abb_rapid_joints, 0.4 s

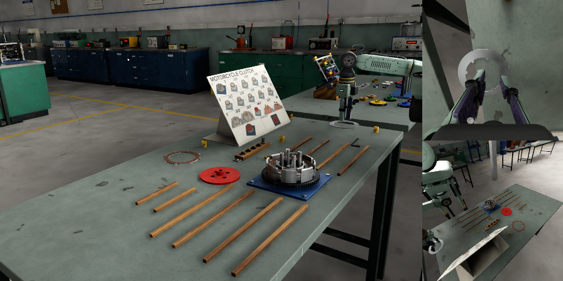R joints 77 97 -77 114 102 -99 -152, 636 -146 46, 0 0 -100, -19 98 0, 30. Torso joints 608. Base. Camera -267 1243 468, 77 -56 -31, -60 -80 -4
MoveAbsJ [77.4,97.1,-76.9,114.2,102.0,-98.9,-152.1], vmax, fine, tool0;
g_MoveTo 30.3;
Set_torso [607.9];
Set_base [0.0,0.0,0.0];

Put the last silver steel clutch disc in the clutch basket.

MoveAbsJ [81.2,98.1,-77.4,107.0,101.4,-99.5,-152.4], vmax, fine, tool0;
g_MoveTo 32.0;
Set_base [0.0,0.1,0.0];
